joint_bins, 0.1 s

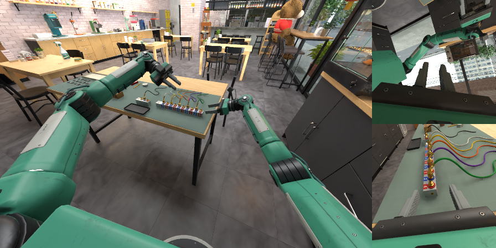R joints 63 4 -34 47 -88 70 -65, 802 57 54, 11 92 -38, 99 -11 0, 64. L joints 90 38 -74 56 -29 99 72, 684 220 236, -33 -87 -36, 76 -47 44, 24. Torso joints 476. Camera 139 24 474, 74 20 -64, 26 -97 0

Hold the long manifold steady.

128 128 128 128 128 128 128 149 132 123 125 121 118 136 118 55 128
